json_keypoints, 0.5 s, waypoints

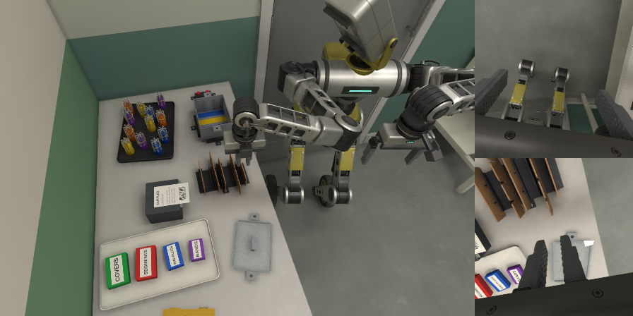R 351 -391 211, 1 0 -100, -12 99 0, 18. L 404 -7 299, 0 0 -100, 0 -100 0, 110. Base. Camera 852 -421 934, -58 1 -81, 0 100 1
{"right": {"points": [349.6, -390.9, 331.1, 352.9, -409.4, 211.1, 348.4, -371.8, 211.2]}, "left": {"points": [403.7, -6.8, 419.3, 403.6, -71.8, 299.3, 403.6, 58.2, 299.3]}, "base": [0.0, 0.0, 0.000]}

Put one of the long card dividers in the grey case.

{"right": {"points": [277.0, -416.1, 249.8, 281.5, -434.9, 129.9, 272.7, -398.0, 129.8]}, "left": {"points": [403.4, -6.9, 419.6, 403.4, -71.9, 299.6, 403.5, 58.1, 299.6]}}
